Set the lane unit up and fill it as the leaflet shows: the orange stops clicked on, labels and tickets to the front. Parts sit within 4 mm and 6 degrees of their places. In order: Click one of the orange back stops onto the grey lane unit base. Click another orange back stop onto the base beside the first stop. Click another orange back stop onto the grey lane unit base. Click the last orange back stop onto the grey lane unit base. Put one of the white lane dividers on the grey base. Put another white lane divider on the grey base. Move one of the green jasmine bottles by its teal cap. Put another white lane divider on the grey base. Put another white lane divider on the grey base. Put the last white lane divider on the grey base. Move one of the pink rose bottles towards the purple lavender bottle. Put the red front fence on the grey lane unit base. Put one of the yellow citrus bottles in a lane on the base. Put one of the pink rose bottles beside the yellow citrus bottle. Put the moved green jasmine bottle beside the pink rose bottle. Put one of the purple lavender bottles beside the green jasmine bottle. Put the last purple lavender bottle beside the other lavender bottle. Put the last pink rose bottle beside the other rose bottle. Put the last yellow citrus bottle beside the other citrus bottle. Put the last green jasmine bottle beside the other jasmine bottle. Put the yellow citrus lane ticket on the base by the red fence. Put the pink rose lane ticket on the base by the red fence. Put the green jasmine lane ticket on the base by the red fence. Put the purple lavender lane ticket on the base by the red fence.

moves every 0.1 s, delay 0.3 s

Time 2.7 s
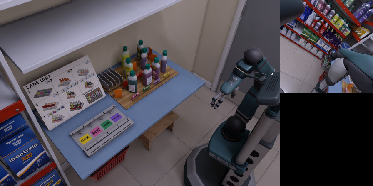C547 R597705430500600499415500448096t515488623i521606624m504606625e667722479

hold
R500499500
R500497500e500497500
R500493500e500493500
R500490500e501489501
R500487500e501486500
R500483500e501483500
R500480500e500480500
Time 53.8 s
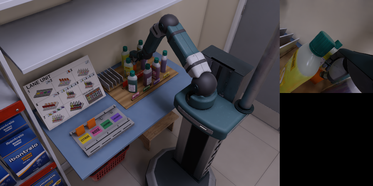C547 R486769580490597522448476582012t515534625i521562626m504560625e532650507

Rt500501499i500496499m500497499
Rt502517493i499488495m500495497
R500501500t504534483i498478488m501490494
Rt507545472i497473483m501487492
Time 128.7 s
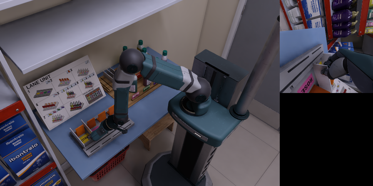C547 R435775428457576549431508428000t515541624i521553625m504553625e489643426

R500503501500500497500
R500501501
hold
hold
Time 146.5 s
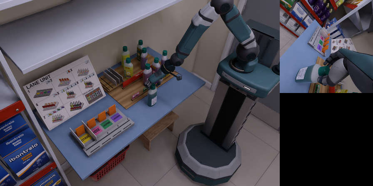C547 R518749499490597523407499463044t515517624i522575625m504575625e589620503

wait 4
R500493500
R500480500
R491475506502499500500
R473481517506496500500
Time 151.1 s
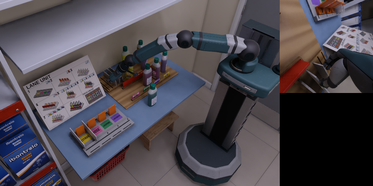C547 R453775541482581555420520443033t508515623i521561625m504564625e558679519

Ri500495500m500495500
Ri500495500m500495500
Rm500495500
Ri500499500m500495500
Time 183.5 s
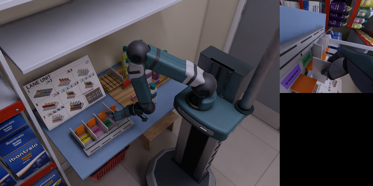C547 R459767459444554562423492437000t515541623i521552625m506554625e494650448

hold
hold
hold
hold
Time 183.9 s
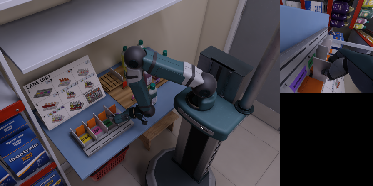C547 R459772459444554562423492437000t515540623i521552625m504554624e492655449

R499502499501499499500
R498504498502498497500
R499504499
R500503500
R500504500
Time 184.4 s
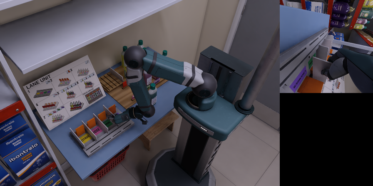C547 R459773459444554562423494436000t515540623i521552625m504554624e492655448

R499504500
hold
hold
hold
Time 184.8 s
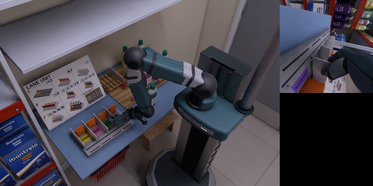C547 R459774458444555562424496436000t515540623i521552625m504554624e492656448

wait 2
R499500501501500499500
R498501502502499499500
R499501502
R500502501
R500503501
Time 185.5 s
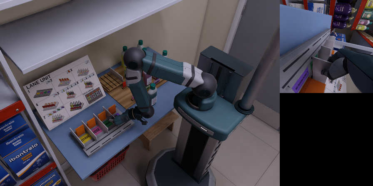C547 R459775458444555563424496435000t515541623i521552625m504554624e491657448

R500504501500500500500
R501505500
R501506500
R500506500
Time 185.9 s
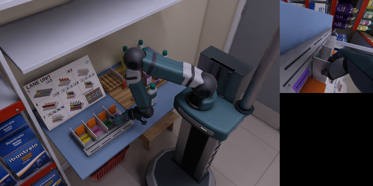C547 R458775459444554563424498435000t515541623i521552625m504554624e491657448

R501505499
hold
hold
hold
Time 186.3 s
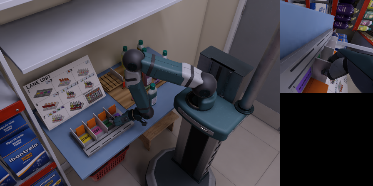C547 R459778459444554563424498435000t515541623i521552625m504554624e490660449

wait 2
Rt503521491i499486493m500492496
Rt501500500i500499500m500499500
Rt500498500i500502500m500502500
Rt500496500i500504500m500504500
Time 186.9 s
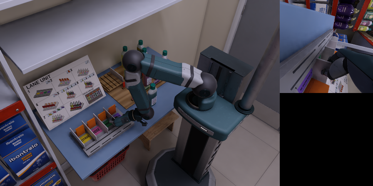C547 R459778459444554563424497435000t515540623i521552625m504553624e490661448

Rt500492500i500509500m500509500
Rt500491500i500510500m500509500
Rt501494500i500507500m500506500
hold
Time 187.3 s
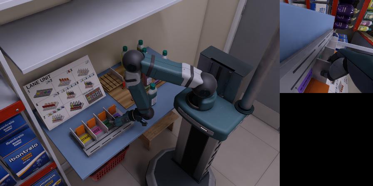C547 R459778459444554563424498435004t514537624i521556625m504557625e490661448

hold
hold
hold
Rt500500501m500500501
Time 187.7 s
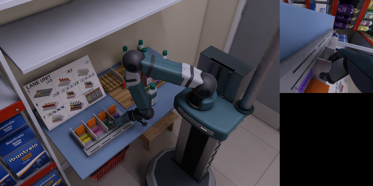C547 R459778459444554563424498435019t515530624i521564625m504564625e490661448

R500493500
R499481501
R491468507500501497500
R479460518501503494500
R468459528500505492500
R462462535499506491500
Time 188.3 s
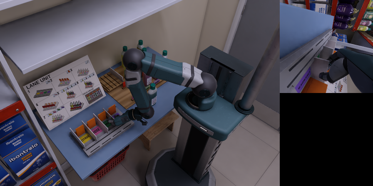C547 R459775459444554563424498435020t515529625i521564625m504564626e491657448

R459464537498506490500
R458466539498506489500
R461469538498506490500
R466473534498505491500
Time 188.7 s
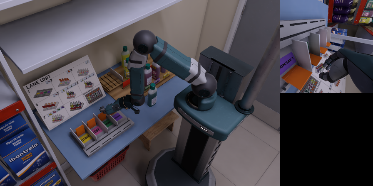C547 R447759469454559566420506440019t515530625i521564625m504564626e504636451

R476481524498503494500
R489491511499502497500
R498498502
R500500500
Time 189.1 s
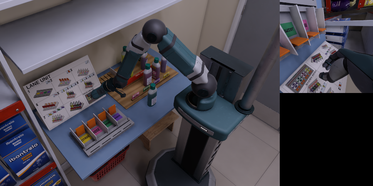C547 R432747484468567567417515446019t515530625i521564625m504564626e512627455

hold
B497500500
B488500500
B475500500
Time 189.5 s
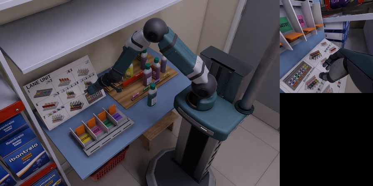C547 R429744487471568567417517447019t515530625i521564625m504564626e512627456

B462500501
B451500501
B443500501
B437500501
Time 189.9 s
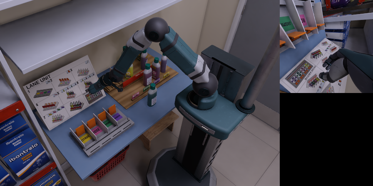C547 R432745490471568567417517447019t515530625i521564625m504564626e516627459

B433500501
B433500501
B436500501
B441500501
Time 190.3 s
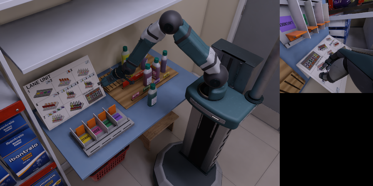C547 R449745505471568567417517447019t515530625i521564625m504564626e532627474

B449500501
B459500501
B472500501
B485500500
